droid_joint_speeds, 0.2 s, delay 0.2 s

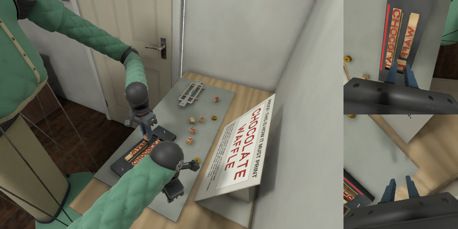R joints 47 51 -65 111 -118 89 21, 674 -251 83, 0 0 -100, 55 -84 0, 28. L joints 41 32 -69 121 45 -96 129, 569 9 82, 11 -8 -99, -80 59 -14, 19. Torso joints 869. Base. Camera 697 -542 709, -3 74 -67, 100 5 1

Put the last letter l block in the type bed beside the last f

[0.00, 0.00, 0.00, 0.00, 0.00, 0.00, 0.00, 0.75, -0.03, 0.00, -0.02, -0.04, -0.04, 0.05, -0.02, 0.88, 0.000, 0.000, 0.000, 0.00]
